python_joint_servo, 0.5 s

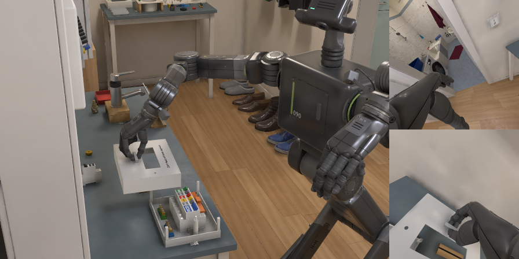R joints 79 57 -78 107 52 -79 69, 521 -283 177, -3 2 -100, 96 -29 -3, 5, tips 15 37 124, 23 57 125, 7 57 125, -10 42 56, -22 42 51. L joints 96 74 -45 97 83 -104 19, 410 444 447, 0 0 -100, -100 0 0, 96, tips 15 12 123, 21 -106 124, 4 -106 125, -13 -107 122, -28 -104 102. Torso joints 315. Base. Camera 1105 1034 991, -47 -76 -45, -86 52 1
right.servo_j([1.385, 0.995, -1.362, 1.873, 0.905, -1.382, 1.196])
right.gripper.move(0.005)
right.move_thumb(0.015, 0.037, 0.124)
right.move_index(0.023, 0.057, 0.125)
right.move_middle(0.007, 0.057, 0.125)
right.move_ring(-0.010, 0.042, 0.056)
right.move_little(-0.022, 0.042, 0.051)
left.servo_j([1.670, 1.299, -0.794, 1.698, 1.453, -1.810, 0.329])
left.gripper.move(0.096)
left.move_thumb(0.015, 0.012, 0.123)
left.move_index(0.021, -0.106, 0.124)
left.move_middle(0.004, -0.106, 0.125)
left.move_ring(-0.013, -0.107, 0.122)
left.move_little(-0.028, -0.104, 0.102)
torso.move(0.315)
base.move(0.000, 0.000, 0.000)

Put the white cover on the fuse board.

right.servo_j([1.426, 0.692, -1.389, 1.981, 0.880, -1.637, 1.489])
right.gripper.move(0.000)
right.move_thumb(0.017, 0.058, 0.116)
right.move_index(0.021, 0.046, 0.121)
right.move_middle(0.005, 0.048, 0.121)
right.move_ring(-0.010, 0.042, 0.057)
right.move_little(-0.021, 0.042, 0.050)
left.servo_j([1.671, 1.298, -0.793, 1.696, 1.453, -1.812, 0.329])
